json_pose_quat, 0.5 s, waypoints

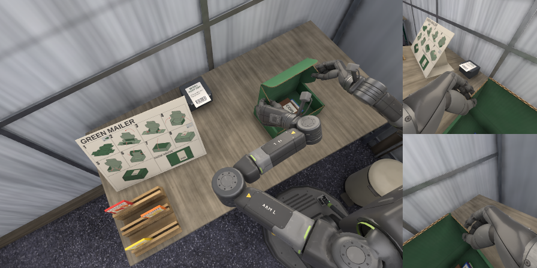R 543 -149 182, 61 49 -62, 62 -79 -1, 3, tips 18 35 125, 26 56 125, 4 51 125, -12 55 120, -27 51 109. L 526 82 182, 69 -38 -61, -49 -87 0, 3, tips 17 -38 124, 23 -58 126, 5 -54 125, -12 -54 120, -27 -51 110. Base. Camera 178 430 1008, 39 -8 -92, -44 -89 -11
{"right": {"position": [0.543, -0.149, 0.182], "rotation": [0.147, -0.851, -0.292, -0.411], "gripper": 0.003, "thumb": [0.018, 0.035, 0.125], "index": [0.026, 0.056, 0.125], "middle": [0.004, 0.051, 0.125], "ring": [-0.012, 0.055, 0.120], "little": [-0.027, 0.051, 0.109]}, "left": {"position": [0.526, 0.082, 0.182], "rotation": [0.110, 0.870, -0.226, 0.425], "gripper": 0.003, "thumb": [0.017, -0.038, 0.124], "index": [0.023, -0.058, 0.126], "middle": [0.005, -0.054, 0.125], "ring": [-0.012, -0.054, 0.120], "little": [-0.027, -0.051, 0.110]}, "base": [0.000, 0.000, 0.000]}

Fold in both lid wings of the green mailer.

{"right": {"position": [0.535, -0.110, 0.183], "rotation": [0.147, -0.849, -0.297, -0.412], "gripper": 0.049, "thumb": [0.015, 0.011, 0.124], "index": [0.019, 0.086, 0.123], "middle": [0.004, 0.074, 0.126], "ring": [-0.012, 0.078, 0.122], "little": [-0.028, 0.077, 0.110]}, "left": {"position": [0.524, 0.042, 0.182], "rotation": [0.112, 0.868, -0.230, 0.425], "gripper": 0.051, "thumb": [0.015, -0.010, 0.124], "index": [0.021, -0.086, 0.123], "middle": [0.004, -0.076, 0.126], "ring": [-0.013, -0.080, 0.121], "little": [-0.027, -0.077, 0.111]}}
